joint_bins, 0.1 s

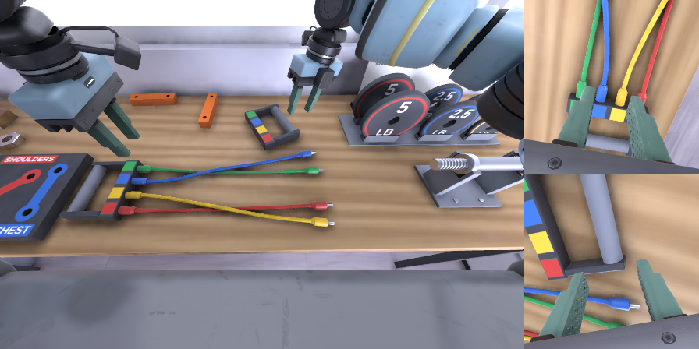R joints 132 20 -95 65 108 -88 19, 623 -104 90, -8 18 -98, 42 -89 -19, 48. L joints 140 55 -85 119 108 -101 -23, 434 243 162, 0 0 -100, -100 -1 0, 32. Torso joints 305. Base. Head 0 57. Camera 215 0 392, 54 0 -84, 0 -100 0

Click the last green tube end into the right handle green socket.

127 127 128 126 128 128 127 111 128 128 128 128 128 128 128 74 128 128 128 128 128 128
